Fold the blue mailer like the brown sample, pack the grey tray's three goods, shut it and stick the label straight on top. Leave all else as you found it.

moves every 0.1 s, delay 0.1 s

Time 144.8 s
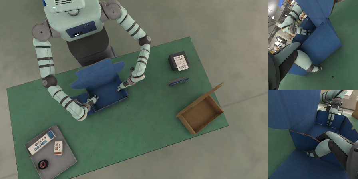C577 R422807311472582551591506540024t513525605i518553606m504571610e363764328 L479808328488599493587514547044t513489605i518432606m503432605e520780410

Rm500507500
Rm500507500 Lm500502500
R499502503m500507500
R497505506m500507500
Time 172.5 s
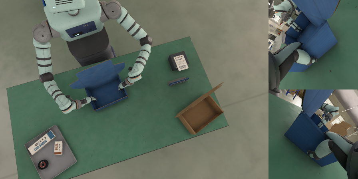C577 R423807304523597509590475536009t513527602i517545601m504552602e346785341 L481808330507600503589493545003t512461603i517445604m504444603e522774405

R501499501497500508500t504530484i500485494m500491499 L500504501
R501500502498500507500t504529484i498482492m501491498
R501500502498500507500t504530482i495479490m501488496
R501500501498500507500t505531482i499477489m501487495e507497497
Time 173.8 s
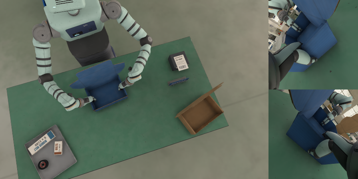C577 R422807304503600502593496538003t513530603i517545604m504546603e347781338 L481808330507600503589493545003t512460603i517445604m504444604e522774405

Rm500487493
hold
hold
R498502500500500499500t505531483i500481491 Lt506470480i500520492m499508497
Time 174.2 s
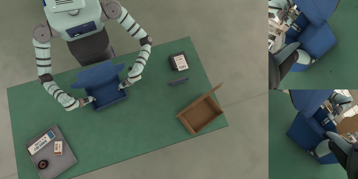C577 R422807304503600502593496538003t512530603i517545604m502546603e347781338 L481808330507600503589493545003t512460603i517445604m504444604e521774405

R498505500501500498500t504526487i500485493m503489494 Lt505475485i500516494m499506498
R498506499501500498500t504523489i500488494m503491495 Lt505478488i501514495m500504499
R498508500501501498500t504521491i501490496 Lt505480490i501512496m500503499
R499510500501501498500t503519492i501491496m500492496 Lt504482491
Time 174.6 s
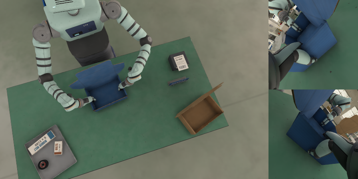C577 R422807303506600502592493538003t512530603i516545604m504546603e347782338 L481808330507600503589493545004t512460603i517444604m503443604e521774405

R499512500501500498500t503518493i500489496m500495500 Lt504484492i500512496m500503499
R499514501501500498500i499490496m500496500 Lt504485493i500511497
R499516501502500499500t502517494
R499516500i500491497 Lt504486494i499510497m500502500
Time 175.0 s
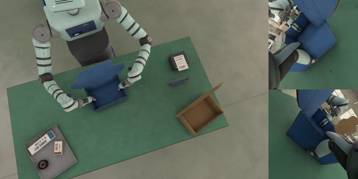C577 R422808303510599503592489537004t512529603i517545604m503546603e347783339 L481808330507600503589492545005t512460603i518444604m504443604e521774405

R499516500501500500500t503516494
hold
Lt504487494
R499515501t503519493i499490496m500495499 Lt503490496i500507498
R499512501500500502500t504527487i499485492m501493497 L501502500t501497499i500503500m500501500
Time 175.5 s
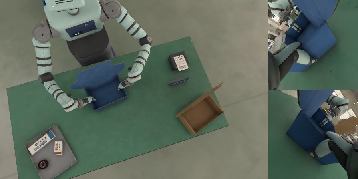C577 R422808303510599503592489537004t512529603i517545604m503546603e347783339 L481808330507600503589492545005t512460603i517444604m504442604e521774404

R499509501500499504500t504528486i499484491m501492497 L499501500t500501500i500499500m500499500
R500506501499499504500 L498499500t500501500i500499500m500498500
R500502501499499505500i499484492 L497496499t500501500i500498500m500497500
R500500501499499505500 L497491499t500501499i500497500m500497500
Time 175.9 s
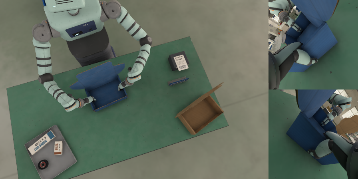C577 R422808303506600502592494538003t513529603i518545603m504546603e348782338 L480808330507600503589493545009t512463604i517443604m504441604e521774404

R499498501499499503500 L497485500t500506499i500494500m500494500
R499498502499499501500 L498471500t501519499i500489501m500490501
L499459501t501523500m500492501
L499455502t501514500i500496500m500497500
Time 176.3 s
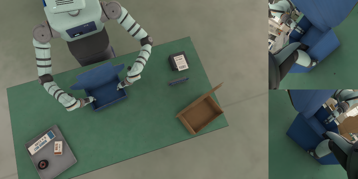C577 R422807303500600500592500540004t513529603i518545604m504546603e348780337 L480799329507600503589493545030t512476604i517434605m504432605e524767402

L502456503500499500500t500505500i501501500m500502500e506478493
L517464509499496502500i501503500m500503500
L533473517498492504500i500503500m500504500
L543481523497489505500t500500501i500503500m500504500
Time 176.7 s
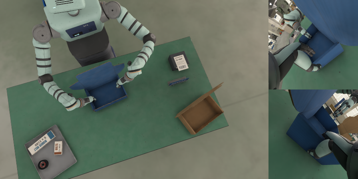C577 R422807303501600500592499540004t513529603i518545604m504546603e348780337 L484782331505600501587495549039t513485604i518434605m504433605e530759407

L547486525497488505500
L548487525497488505500
L545487526496487505500i500501500e512498542
L538488528496485505500
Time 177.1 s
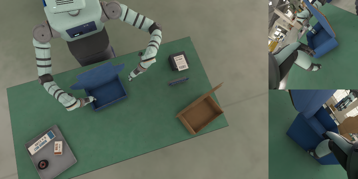C577 R422807304501600500592500540004t513529603i518545604m504546603e348780337 L505775342497600496576505564037t513485605i518436605m504437605e538756427

L529489531497484504500
L520490532497483503500
L513491532497482503500
L509492531497482502500
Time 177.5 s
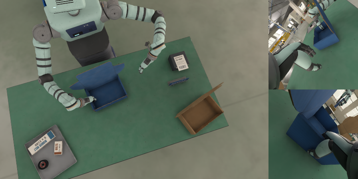C577 R422807303500600500592500540004t513529603i518545604m504546603e348780337 L516771353493599490560513579036t512486605i518436605m504437605e540754443

L507492529497483502500
L503495518498490501500
L500498506500497500500
hold
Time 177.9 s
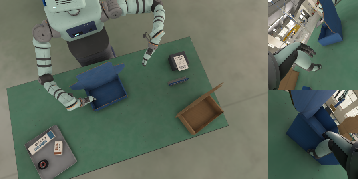C577 R422807304501600500592500540004t513529603i518545604m504546603e348780337 L519768364493598483540518590036t512486605i518436605m504437605e539751461

hold
hold
hold
L498498503
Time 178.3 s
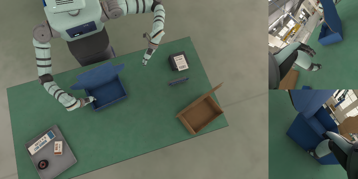C577 R422807303500600500592500540004t513529603i518545604m504546603e348780337 L520768364493598484540518590036t512486605i518436605m504437605e539750461

R498498501 L498499503
hold
hold
hold
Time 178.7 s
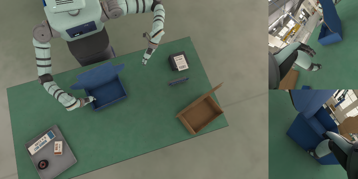C577 R422807304500600500592500540004t513529603i518545604m504546603e348780337 L519768364493598484540517590036t512486605i518436605m504437605e539750461

R499500501 L499497501
Re504497502 L499493502e501488502
Re506493505 L499488502e501476504
R499500501e507489508 L498484502e500471503
Re508487509 L498482501e500472502
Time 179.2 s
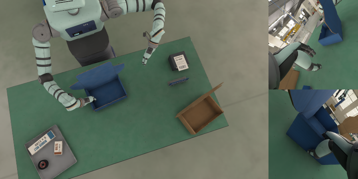C577 R422807304500600500592500540004t513529603i518545604m504546603e348779338 L519766365493598484540517590036t512486605i518436605m504437605e539745462

Re508485509 L499481501e500472501
Re508484508 L500482501e499473501
R499499501e508484508 L499483500e499475501
Re508486507 L499484500e499479500
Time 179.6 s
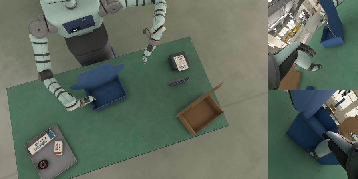C577 R422807304500600500592499540004t513529603i518545604m504546603e351771343 L519757365493598484540518590036t512486605i518436605m504437605e539729464

R499498501e506488505 L499487501e500484500
Re505492502 L499491500e500488499
R499498500 L499496500e500493499
Le500497499
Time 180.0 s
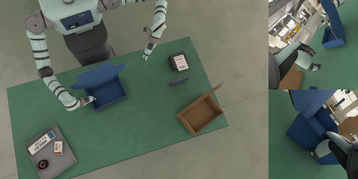C577 R422807304500600500592500540004t513529603i518545604m504546603e353767345 L519753365493598484540517590036t512486605i518436605m504437605e538724464

Re501501498 Le500500499
hold
hold
R492498509500508500500
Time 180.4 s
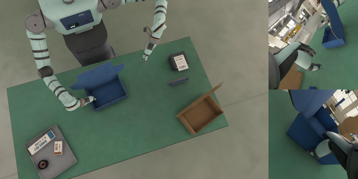C577 R422807304500600500592500540004t513529603i518545604m504546604e353767345 L519753365493598484540517590036t512486605i518436605m504437605e539723464

R484498517500516500500
R481498520500518500500
R482498521500518500500
R484499520500518500500
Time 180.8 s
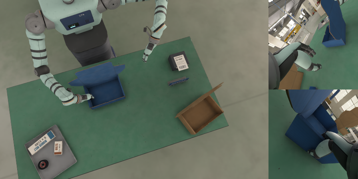C577 R417807309500600500598500522004t512529603i518544604m504546604e342772351 L519753365493598484540517590036t512486605i518436605m504437605e538723464

R487499520501518500500
R488499520501518500500
R488499520500518500500e483512523
R490499520500518500500m500491495e487512524
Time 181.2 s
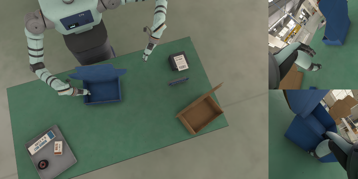C577 R411807319500600500600500491004t512529603i518544603m504546604e329779363 L519753364493598484540517590036t512486605i518436605m504437605e539723464

R492499520500518500500e490510522
R493499520500518500500e492510522
R494499520500518500500e496511522
R495499519500518500500e499511522
